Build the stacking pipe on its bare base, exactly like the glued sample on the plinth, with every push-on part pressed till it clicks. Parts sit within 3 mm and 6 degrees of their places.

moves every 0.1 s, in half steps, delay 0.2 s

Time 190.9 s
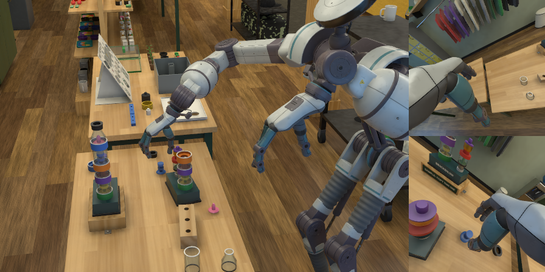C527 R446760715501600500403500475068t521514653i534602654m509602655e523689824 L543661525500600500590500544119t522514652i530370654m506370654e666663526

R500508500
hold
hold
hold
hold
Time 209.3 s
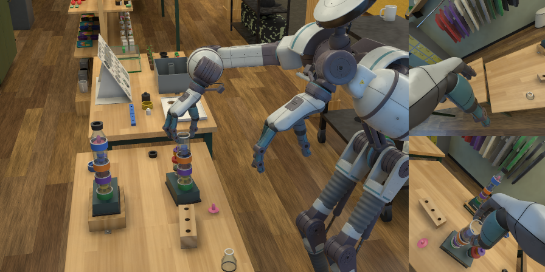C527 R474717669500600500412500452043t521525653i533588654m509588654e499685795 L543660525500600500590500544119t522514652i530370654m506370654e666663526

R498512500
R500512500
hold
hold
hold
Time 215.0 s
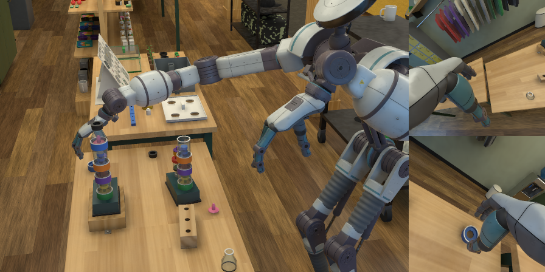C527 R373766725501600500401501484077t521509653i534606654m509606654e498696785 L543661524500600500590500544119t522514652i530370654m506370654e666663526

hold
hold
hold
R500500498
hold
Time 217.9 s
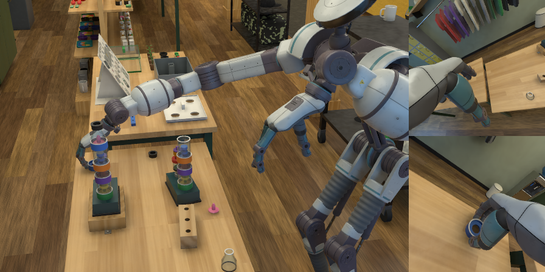C527 R374777726500600500401500484050t521521653i534591655m509592654e499701784 L543660525500600500590500544119t522514652i530370654m506370654e666663526

R541428477500496500500
R556430467500494500500
R567430463500492498500
R574434458500492498500
R577438457500492498500e514474537
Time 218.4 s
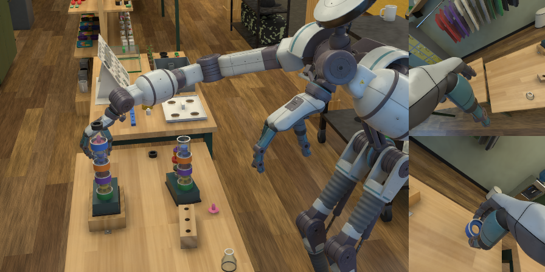C527 R383761721499600500402499482050t521521653i534591655m509592655e501695793 L543660525500600500590500544119t522514652i530370654m506370654e666663526

R579444455500492498500e511474530
R579444453498492498500e510478526
R579444453498492498500
R579444453500492498500
R579442453500492498500
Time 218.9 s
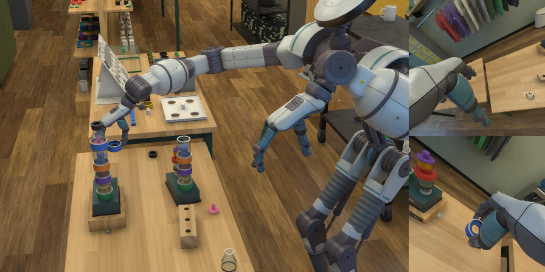C527 R403745710499600500403499475050t521521653i534591655m509592655e505689803 L544660525500600500590500544119t522514652i530370654m506370654e666663526

R581444453500492498500t502513498i499494499
R581444453500490498500
R580444451498490498500e496480501
R580442451498492498500
R579442453500492498500
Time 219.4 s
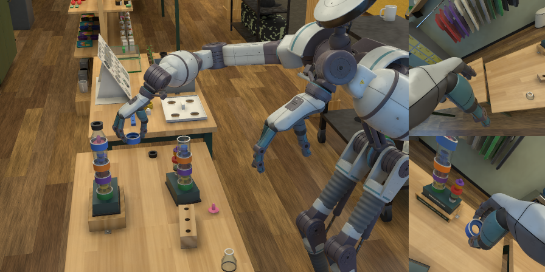C527 R425730698499600500405499468050t522521653i534591655m509592655e506685806 L543660525500600500590500544119t522514652i530370654m506370654e666663526

R581444453501492496500
R579444453501492496500
R579442453500492498500
R580442451500492498500e480482474
R579446453500492498500
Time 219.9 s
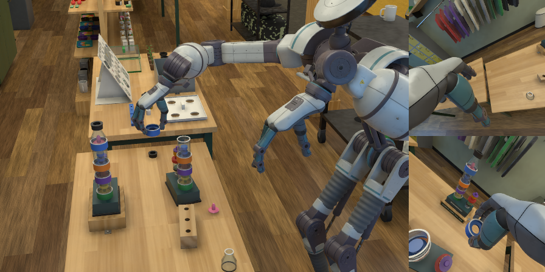C527 R446715685500600500408500461050t522521653i534591655m509592655e504682804 L544660525500600500590500544119t522514652i530370654m506370654e666663526

R575448454500492498500
R568458459500492498500
R557468465500494498500
R548484472500494500500
R536498478
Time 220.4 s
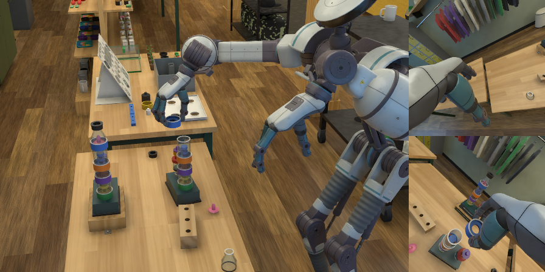C527 R466701673500600500411500455050t522521653i534591655m509592655e499678796 L544660524500600500590500544119t522514652i530370654m506370654e666663526

R522508488500498498500
R509512495
R502508498
hold
hold
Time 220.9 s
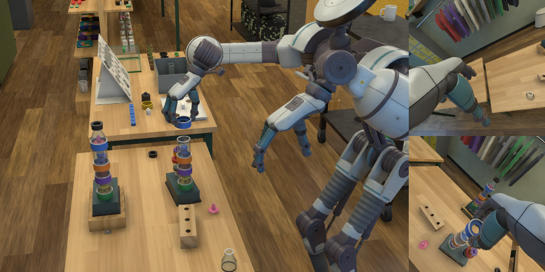C527 R475701669500600500412500452050t522521653i534591655m509592655e497679792 L544660524500600500590500544119t522514652i530370654m506370654e666663526

R500500500
hold
hold
Rt500513498
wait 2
R500510500
R498520500e503502507
R498530500
R500534502498500500500
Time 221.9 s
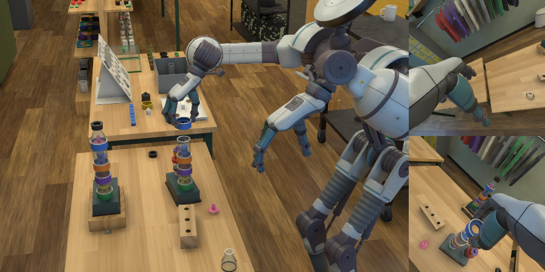C527 R475702668500600500412500452050t522521653i534591655m509592655e497680792 L544660525500600500590500544119t522514652i530370654m506370654e666663526

R500538502
R500532500
R500524500
R500520500
R500516500
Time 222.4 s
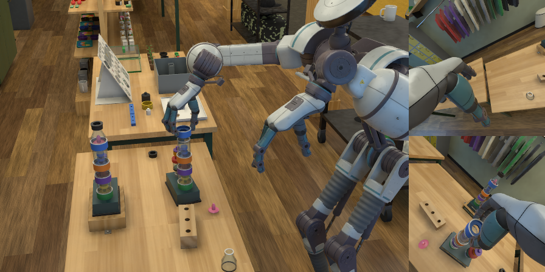C527 R474710669501600499412500452050t522521653i534591655m509592655e498683794 L543660525500600500590500544119t522514652i530370654m506370654e666663526

R500514500
R500512500
R500512500
R500508500
hold
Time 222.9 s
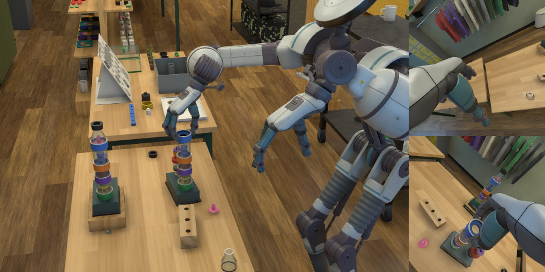C527 R474715669501600499412500452050t522521653i534591655m509592655e499685794 L543660525500600500590500544119t522514652i530370654m506370654e666663526

hold
R500500500t501516498i499492499m500492498
R500502500t502526495i498487497m500487496
R500504500t502534492i498483496m500484495
R500506500
R500512500t503535492m499483495
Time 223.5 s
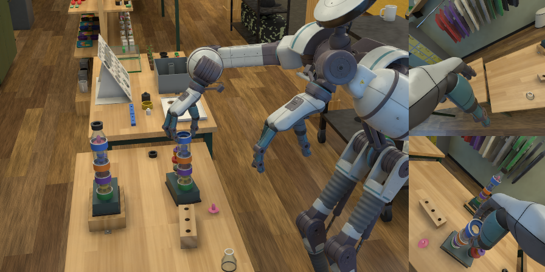C527 R474716669501600499412500452049t522521653i534591655m509591655e499685795 L544660525500600500590500544119t522514652i530370654m506370654e666663526

R500522500
R500530500500500498500
R500538500e503506505
R500536500
hold
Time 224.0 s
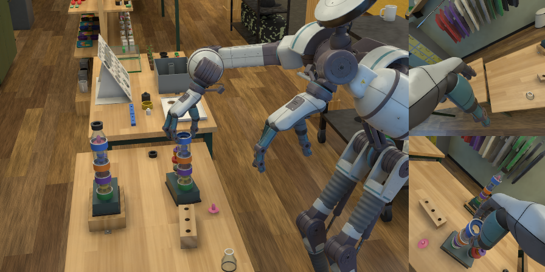C527 R474717668500600499412499452048t521522653i534590654m508590654e500686795 L544660525500600500590500544119t522514652i530370654m506370654e666663526

hold
hold
R500524502t501518497i499492499m500492498
R500518502t500501500i500499500m500499500
R500514500t500499500i500501500m500501500
R500508500
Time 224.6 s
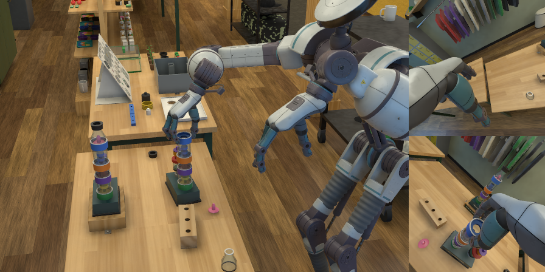C527 R474718668500600499412499452048t521521653i534589654m508590653e500686795 L544660525500600500590500544119t522514652i530370654m506370654e666663526

R500502500t500501500i500501500
Rt500500499m500501500
R502496500t500496500i500505500m500505500
R500492500t500493500i499511500m501510500
R498486500t500494500i499511500m501510500
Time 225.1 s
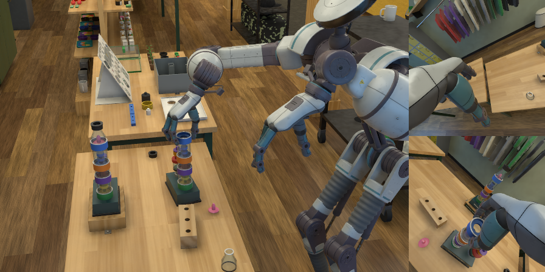C527 R474719669501600499412501452053t521519653i535592654m508593654e500686795 L543660525500600500590500544119t522514652i530370654m506370654e666663526

R500482500t500498500i499506500m501505501
R502468498500498500500i500501500
R507458495500496500500
R520462481500488500500
R532474467502478500500
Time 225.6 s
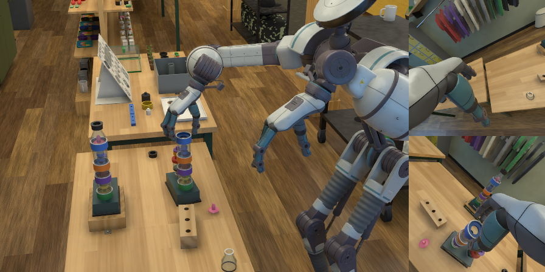C527 R475713668501600499413500451068t521514653i534602654m509602655e499684795 L543660525500600500590500544119t522514652i530370654m506370654e666663526

R544488455502470500500e486498475
R552500448500464500500e487502471
R554512446500464500500e487510467
R554522448500464500500e489518468
R549544452500466500500e495526473
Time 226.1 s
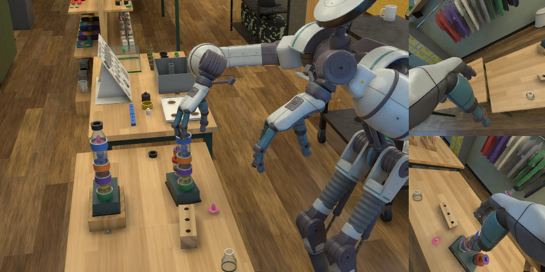C527 R485709658500600500427500432068t521514653i534602654m509602655e496683788 L544661524500600500590500544119t522514652i530370654m506370654e666663526

R544568457498470500500e501538480
R534588465498476500500e508546487
R527600474500482500500e511548494
R522608481500488500500
R517612487498490500500
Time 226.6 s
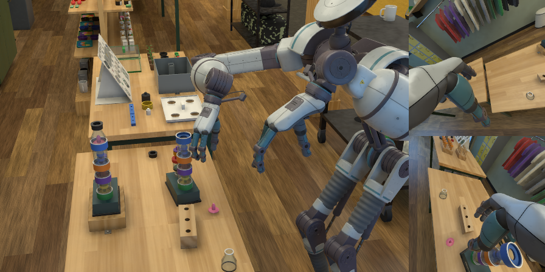C527 R496725647500600500448500415068t521514653i534602654m509602655e495691781 L543660524500600500590500544119t522514652i530370654m506370654e666663526

R510610492
R507606495498496500500e521546506
R505596497500496500500e518538503
R503584496e516534503
R502568498
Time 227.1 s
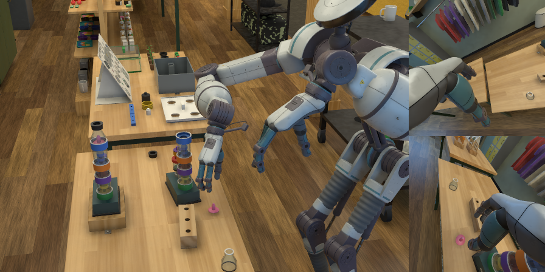C527 R500753644500600500454500411068t521514653i534602654m509602655e500705781 L543660525500600500590500544119t522514652i530370654m506370654e666663526

R502554500
R500536500
R500520500
R500510500
hold
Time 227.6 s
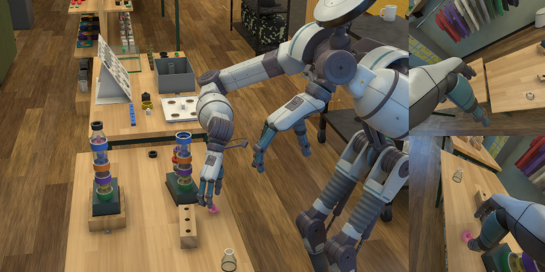C527 R500768643500600500455500411068t521514653i534602654m509602655e503712781 L543660525500600500590500544119t522514652i530370654m506370654e666663526

hold
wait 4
R503504507t500504500i500496500m500496500
R506508513t500506500i500495500m500495500
R507516516i500495500m500495500
R506522513t500504500i500495500m500495500
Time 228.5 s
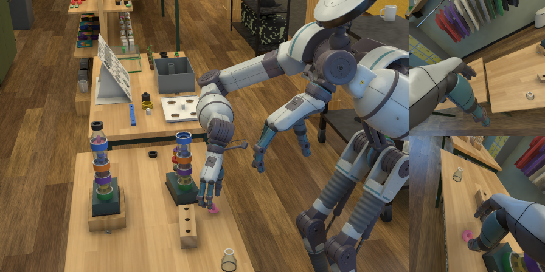C527 R500769644500600500455500411067t521514653i534601654m509601655e504712782 L543660524500600500590500544119t522514652i530370654m506370654e666663526

R505526509t500504500i500495500m500495500
R502526502i500495500m500495500
R500520500t500504500i500496500m500495500
R500514500t500504500i500496500m500495500
Rt500504500i500496500m500495500
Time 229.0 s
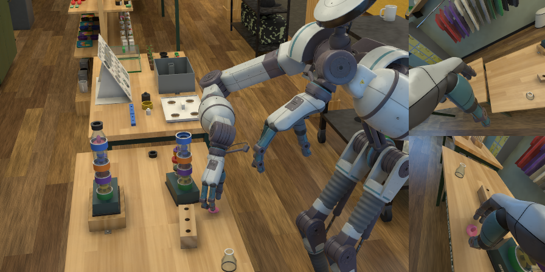C527 R502775646500600500455500411051t521521653i534593654m509593655e506715784 L544660525500600500590500544119t522514652i530370654m506370654e666663526

R500502500t500504500i500496500m500495500
Rt500504500i500496500m500495500
Rt500504500i500496500m500495500
Rt500504500i500496500m500495500
Rt500504500i500496500m500495500
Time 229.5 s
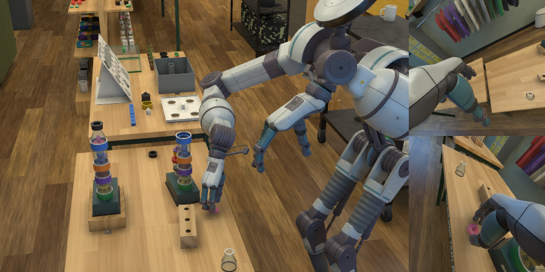C527 R502776646500600500455500411039t522527653i534587654m509585655e506715784 L544660525500600500590500544119t522514652i530370654m506370654e666663526

Rt500505500i500496500m500495500
Rt500505500i500496500m500495500
Rt500505500i500496500m500495500
Rt500505500i500496500m500495500
Rt500505500i500496500m500495500
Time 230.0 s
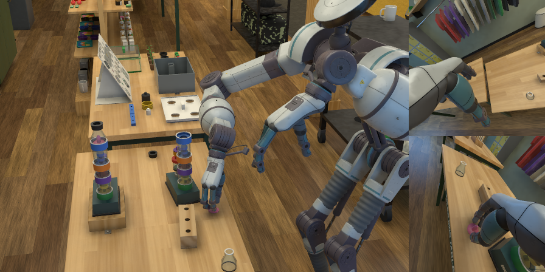C527 R502776646500600500455500411025t522533653i534581654m509577655e506715784 L543660525500600500590500544119t522514652i530370654m506370654e666663526

Rt499505500i500496500m500495500
Rt499505500i500496500m500494500
Rt500505500i500496500m500494500
Rt500505500i500496500m500495500
Rt500505500i500495500
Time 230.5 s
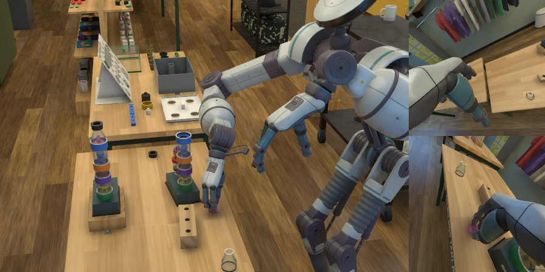C527 R502776646500600500455500411011t521541653i534575654m509569655e506715784 L543660525500600500590500544119t522514652i530370654m506370654e666663526

Rt500501500i500495500
Rt500503499i499499500m500498499
Rt501506498i499499499m500497498
Rt501507498
Rt501508498i499496499m500496499
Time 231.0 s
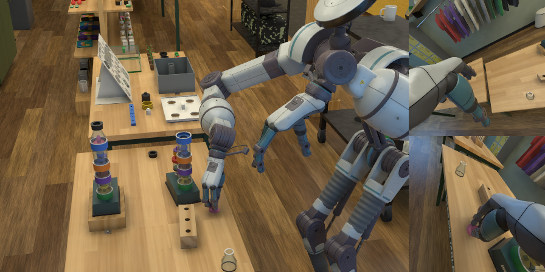C527 R502776646500600500455500411004t521544654i534570655m509565655e506715784 L544660525500600500590500544119t522514652i530370654m506370654e666663526

hold
Rt500506498i499495498
R500494500m500499499
R500484500e494488501
R500468500e490480500
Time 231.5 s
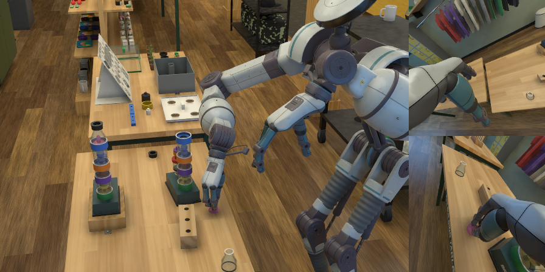C527 R502776646500600500455500411001t522546653i534572655m509562654e506715784 L544660525500600500590500544119t522514652i530370654m506370654e666663526

R500452500
R498434502
R498420502
R495406503500502500500e480458500
R495400505500504500500e478452498
